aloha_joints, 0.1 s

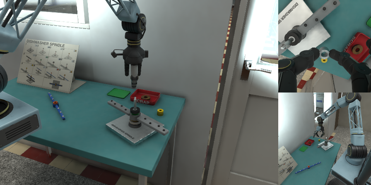R joints 52 33 45 111 -29 46 -31, 645 -166 203, 4 3 -100, 77 64 5, 18, tips 0 -22 176, 30 95 176, 0 19 178, -30 94 176. Torso joints 520. Camera -197 -794 669, 73 52 -45, 58 -81 1
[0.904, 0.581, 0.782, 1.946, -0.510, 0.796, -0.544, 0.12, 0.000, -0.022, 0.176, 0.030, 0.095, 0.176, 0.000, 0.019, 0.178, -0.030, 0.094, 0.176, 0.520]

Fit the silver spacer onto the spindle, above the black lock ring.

[0.924, 0.538, 0.772, 1.964, -0.470, 0.796, -0.417, 0.02, 0.000, -0.013, 0.173, 0.030, 0.095, 0.176, 0.000, 0.003, 0.172, -0.030, 0.095, 0.176, 0.520]
